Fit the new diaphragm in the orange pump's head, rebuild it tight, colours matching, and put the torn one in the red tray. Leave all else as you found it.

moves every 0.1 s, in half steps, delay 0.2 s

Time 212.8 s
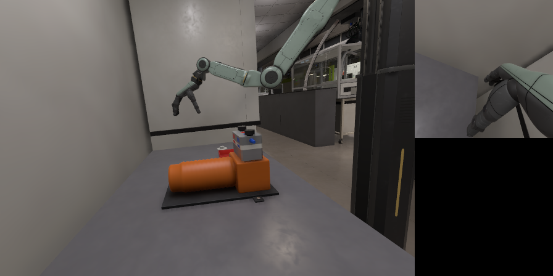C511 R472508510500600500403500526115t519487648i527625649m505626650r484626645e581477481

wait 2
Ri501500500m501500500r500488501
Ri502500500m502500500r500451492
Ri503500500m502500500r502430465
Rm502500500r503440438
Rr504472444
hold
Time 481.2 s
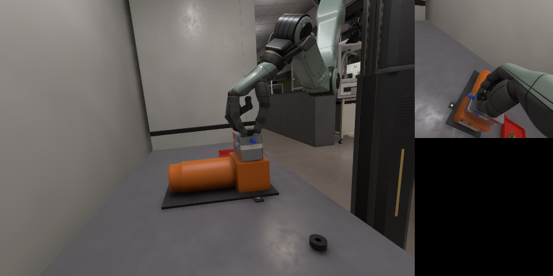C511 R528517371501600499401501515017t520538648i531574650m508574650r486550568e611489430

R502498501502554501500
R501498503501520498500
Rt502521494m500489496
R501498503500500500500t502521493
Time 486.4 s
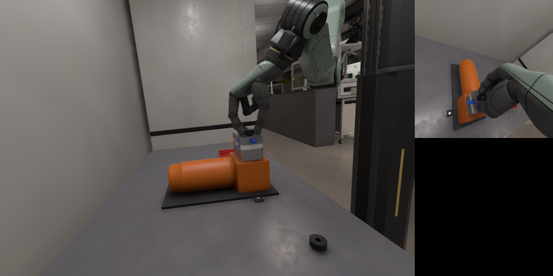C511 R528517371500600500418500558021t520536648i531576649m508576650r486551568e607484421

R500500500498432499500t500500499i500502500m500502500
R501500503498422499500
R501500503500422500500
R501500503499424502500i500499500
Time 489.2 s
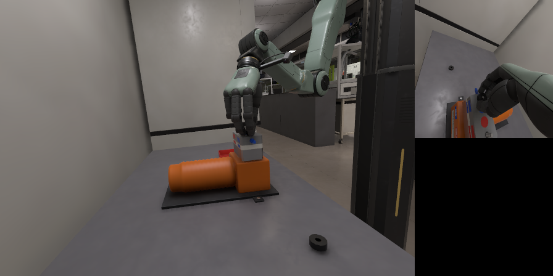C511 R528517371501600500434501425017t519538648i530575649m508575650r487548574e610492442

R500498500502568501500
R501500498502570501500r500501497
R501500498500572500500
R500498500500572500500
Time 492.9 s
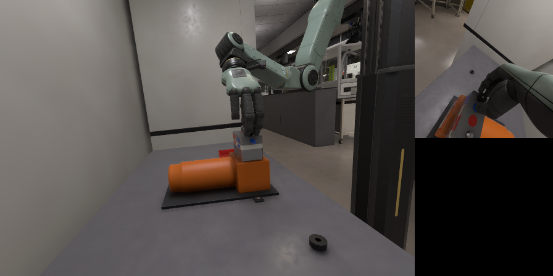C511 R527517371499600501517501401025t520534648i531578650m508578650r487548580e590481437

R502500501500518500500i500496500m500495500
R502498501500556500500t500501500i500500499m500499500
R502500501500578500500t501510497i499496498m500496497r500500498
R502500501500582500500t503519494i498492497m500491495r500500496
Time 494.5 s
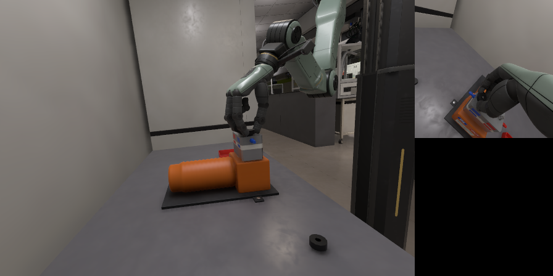C511 R528517371500600499401500489017t519538648i531575649m508574649r487550569e613491435

R500500500500582500500
R498498499502576501500t502517495i498492498m500492497
R500498500503546499500t500506499i499497499m500497499
Rt499500500i500501500m500501500r500499500
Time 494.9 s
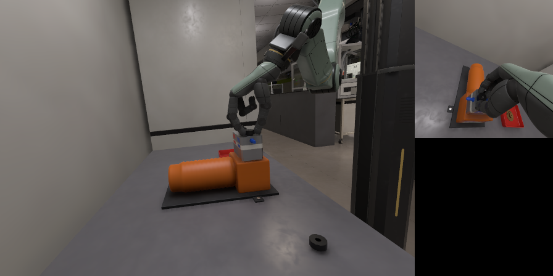C511 R528517371500600499412500547017t520538648i531575649m508574649r487552568e608485423

R499500502498496499500
R499500502498484499500t500500499i500501500m500501500
R500500500500458500500t500500499i500501500m500501500
R500500500500432500500t500499500i500502500m500502500
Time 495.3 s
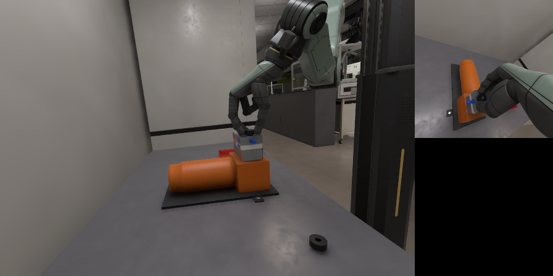C511 R528517371500600499417500556021t519536648i531576650m508575650r487551568e607484422

R501500503500422500500
R501498503499422502500i500501500
R499498502497424501500m500501500r500500501
R500500500498426499500r500498506
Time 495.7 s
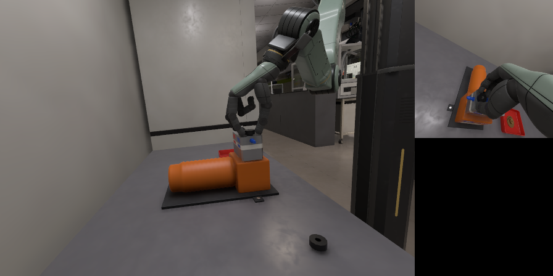C511 R528517371501600501400501509024t520535648i531578650m508577650r487551568e613490433

R500502500500430500500m500501500r500497508
R500500500497432501500t500499500r500498508
R499500502497432501500r500500506
R499498502498432499500
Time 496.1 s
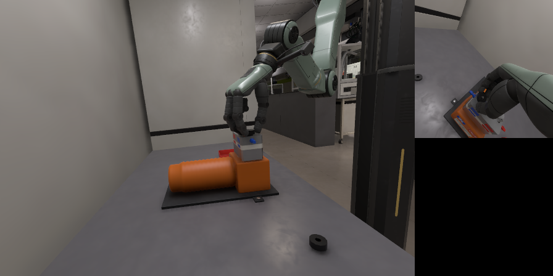C511 R528517371500600501411501455024t520534648i531578650m508578650r487548574e613492440

R499498502498432499500r500500502
R500500500498430499500
R498500499498426499500
R497500501501424498500
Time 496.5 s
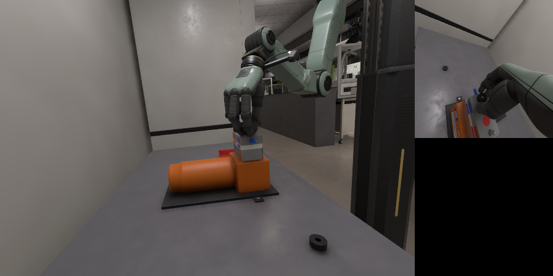C511 R528517371500600501445500417025t519534648i531578650m508578650r487549579e607491442

R497500501501420498500
R500500500499418497500
R499498502499418497500
R499498502499440497500t500503500i500497500m501497500
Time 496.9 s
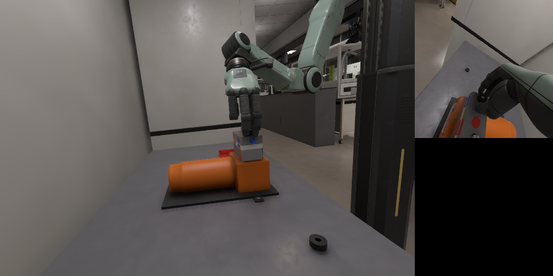C511 R528517371499600501502501400025t519534648i531578650m508578650r487548579e593484438

Rt500504500i500496500m501495500
R502500501500518500500i500496500
R502498501502558501500t500499500i499500500m500499500
R502500501500578500500t501509498i499496499m499496498r500500499
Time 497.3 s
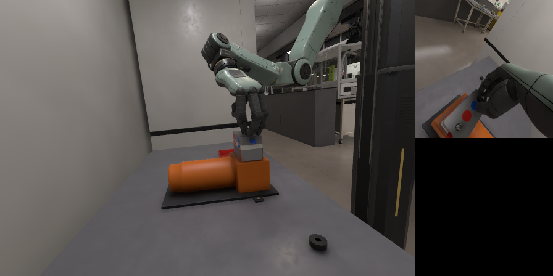C511 R527517371500600500533500406021t520536649i531576650m509576650r487548579e588480436

R502500501500582500500t502519494i498492497m499491495r500500496
R500500500500582500500t503524492i498489496m499487494
R500500500499578502500r500500496
R500498500499574502500t503523492i498489496r500500497
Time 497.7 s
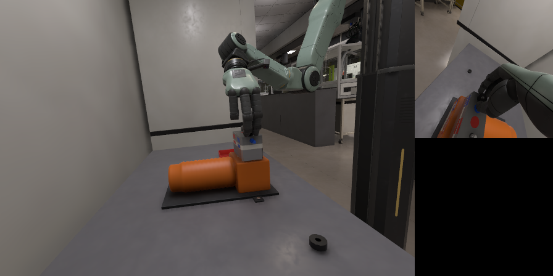C511 R528517371501600501477501403018t519538648i531575649m508576650r487548577e602489441

R500498500502570501500r500500497
R500498500502568501500r500501497
R500498500499568502500t501522493r500501497
R500498500499568502500
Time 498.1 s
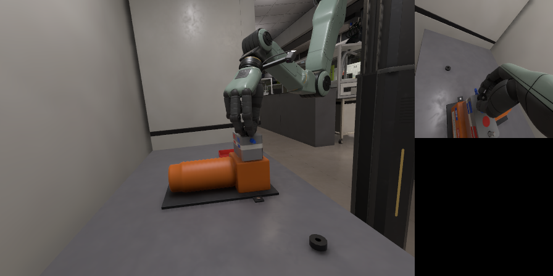C511 R528517371501600500429501430017t520538648i530575649m508575649r487549573e611492441

R500498500502570501500i499489497r500501497
R500498500502570501500
R500498500500572500500
R499498502500576500500r500502499
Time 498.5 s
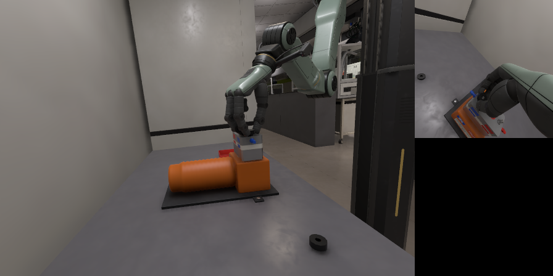C511 R528517371500600500403500476017t520538648i531574649m508575649r487550569e614492437

R499498502502566501500
R499498502502538501500
hold
R501498503
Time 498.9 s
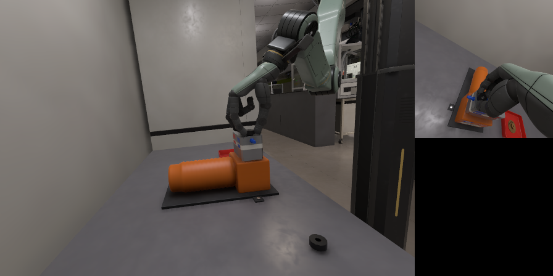C511 R528517371500600500403500525017t519538648i531574649m508575649r487552568e611488429

R501498503501500498500
hold
hold
Rt501514496i498494498m500492497
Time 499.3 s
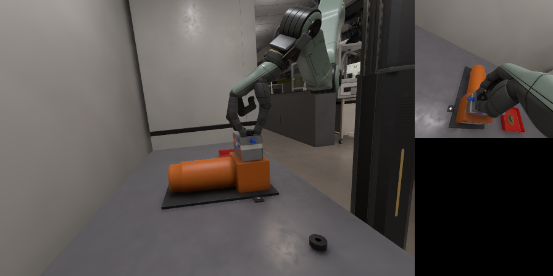C511 R528517371500600500404500528017t519538648i532574649m508575649r487552568e611488428

Rt500502500i500499500m500499500
Rt500499500i500501500m500501500
hold
Rt500500499i500501499m500501499
Rt500500499i500501500
Rt500497500i500503500m500504500
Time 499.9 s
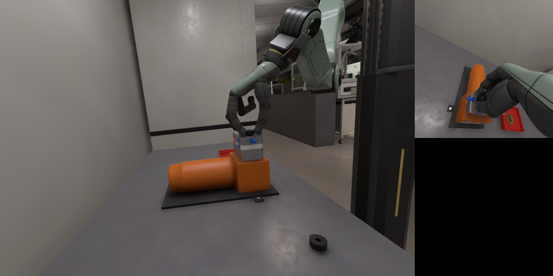C511 R528517371500600500404500528022t519536648i532576649m508577649r487552568e611488428

Rt500496500i500504500m500503500
Rt500497500i500502500
Ri499501500r500498505
Ri499501500r500497508
Rr500497508
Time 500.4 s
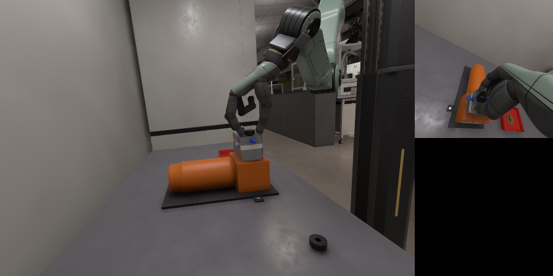C511 R528517371500600500404500528028t519532648i532580650m508580649r487552568e611488428

Rt500499501r500499506
Rr500499504
hold
R500492500r500500502
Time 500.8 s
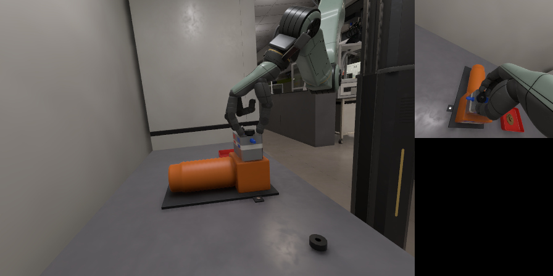C511 R528517371500600500404500528030t519532648i531581650m508580649r487549577e611488428

R500474500
R501456498500498500500
R504444490500494500500
R507452474500484500500t500499500i500501501m500502501
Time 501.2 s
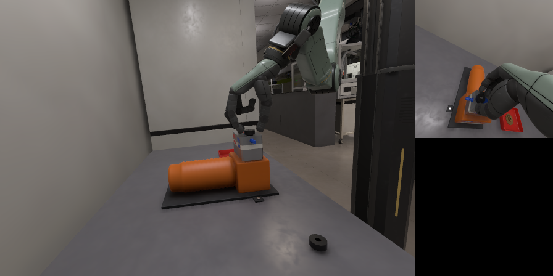C511 R528513371500600500404500528030t519531649i531581650m508580649r487549580e610487427

R515488450500470500500
R519524432500460500500i500501500
R523548422500454500500
R523560418498452499500
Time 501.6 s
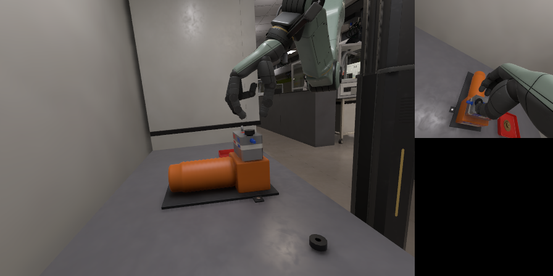C511 R530507363500600500401500511032t519531649i531582650m508582650r487549580e610486424

R523564418498452499500
R523564418497450501500
R525564419497450501500
R525564419497452501500
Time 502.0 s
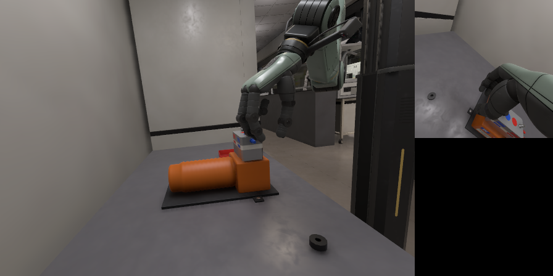C511 R535520345501600501403501475032t519530649i531582650m508582650r487549580e611486423

R525564419497452501500
R522568424497454501500
R518578438496462500500
R513582456496474500500
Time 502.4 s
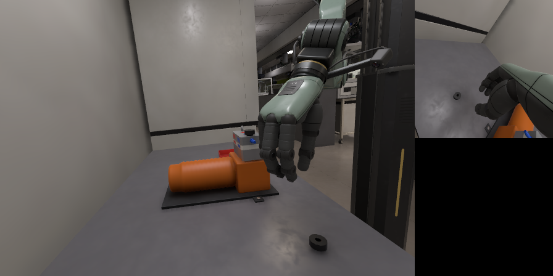C511 R540534327500600502419501441032t519530649i531582650m508582650r487549580e609483418

R508568476497486501500
R503544492
R500522500
R502508501
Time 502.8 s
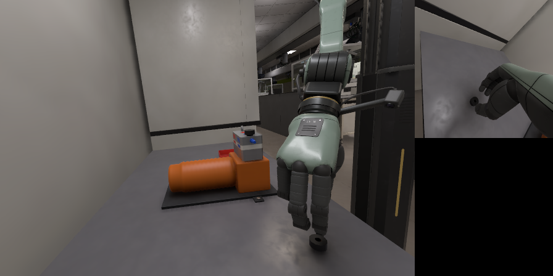C511 R542549318500600501430501428032t519530649i531582650m508582650r487549580e607480414

hold
hold
R500500500500498500500
hold
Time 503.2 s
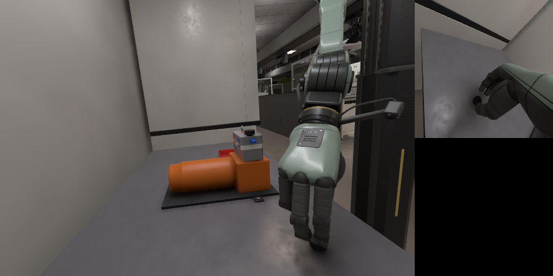C511 R542551319500600500430500429032t519530649i531582650m508582650r487549580e607480414

R499500502
R499506502
R500520500498502499500
R501530498
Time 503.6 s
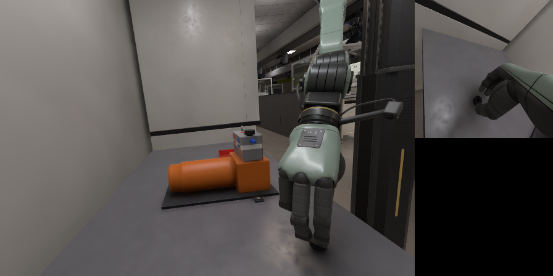C511 R542551319500600500431500428032t519530649i531582650m508582650r487549580e607480414

R500528500
R500518500
hold
hold
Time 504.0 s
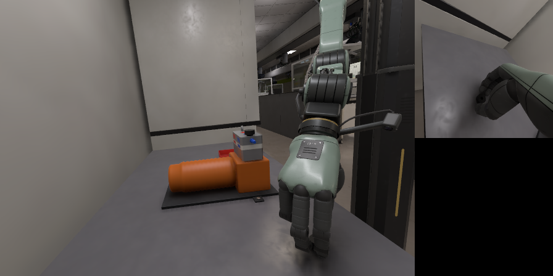C511 R542557318501600500430500429032t519530649i531582650m508582650r487549580e606479413

Rt500502500i500499500m500498500
Rt500506500i500496500m500495500
Rm500494500
Rt500506500i500495500m500494500
Rt500505500i500495500m500495500
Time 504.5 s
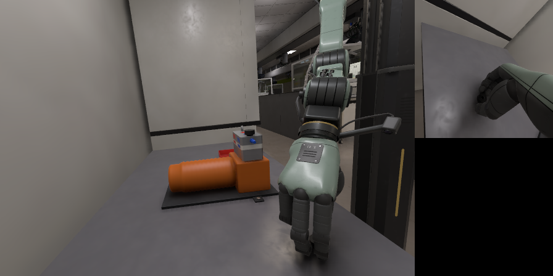C511 R542558318500600500430500429027t519533649i531580650m508579650r487549580e606479413

Rt500500499i500495500m500499499
Rt501507498i499498499m500496498r500500499
Rt502517495i499495498m500492496r500500496
Rt502519495i499495498m499491497
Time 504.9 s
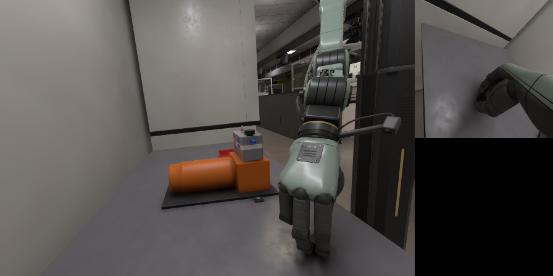C511 R542558318500600500430500429021t519535649i531575650m508575650r487549580e606479413

Ri499493498r500500496
Rr500500497
Rm500490496r500500497
Rt501516495m500491496r500500497
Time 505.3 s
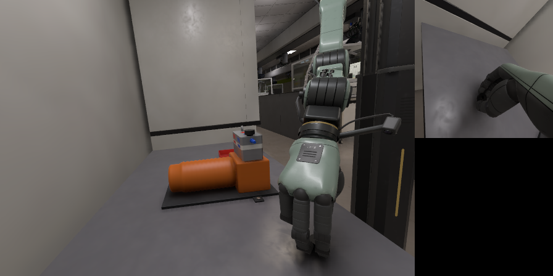C511 R542558318500600500430500429018t520538648i531575650m508575650r487549575e606479413

R500498500r500501497
R500482500
R499458502r500501497
R497432512500496500500
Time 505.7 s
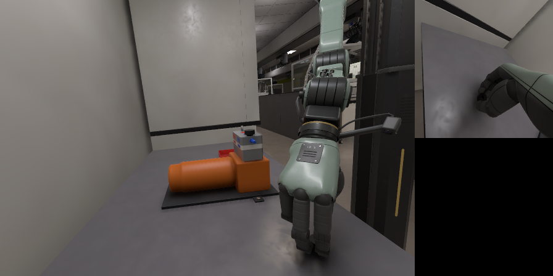C511 R542557318500600500430500429018t520538648i531575650m508575650r487549571e607480413

R495414523500492500500t501517495r500501497
R492412540501488498500t501519494i499491498m500489496
R487418555501482498500t501522493i498490497m500488495r500502499
R483430569501476498500
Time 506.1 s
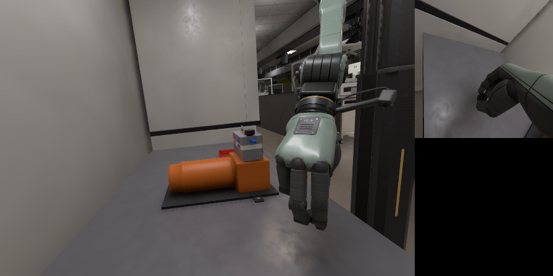C511 R541541322500600499433499426018t520538648i531575650m508575650r487550568e608483419

R481440580501472498500
R480446584501472498500t501521493i499491497m499489495
R479448586503472499500t501520493i499492497
R479448586503470499500t501519494m499489496
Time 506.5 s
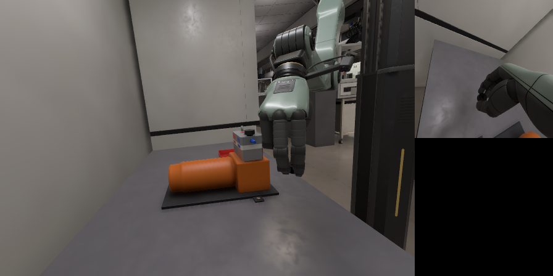C511 R538526338500600499448499415018t519538648i530575650m508575650r487552568e607487429

R479448586501470498500
R478448588501470498500t501521493
R478448588501470498500i498491497m500488495
R477448585501470498500
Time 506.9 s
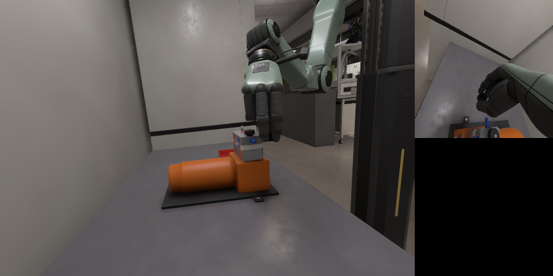C511 R534515357500600499467499405017t519538648i531575649m508575650r487552568e603488436

R477448585501470498500
R478454588504468498500
R477464589504464498500
R480498577501458498500
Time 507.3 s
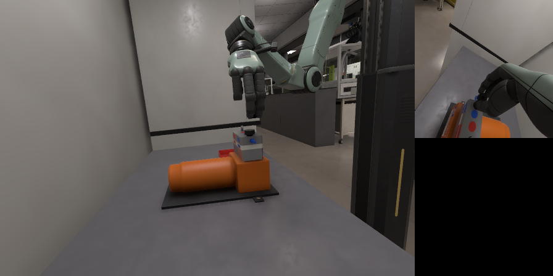C511 R530503376500600499490499401018t519538648i530575649m508575650r487552568e595485441

R484536559501454498500
R490550534501462498500
R496546514501476498500
R499530502503488499500
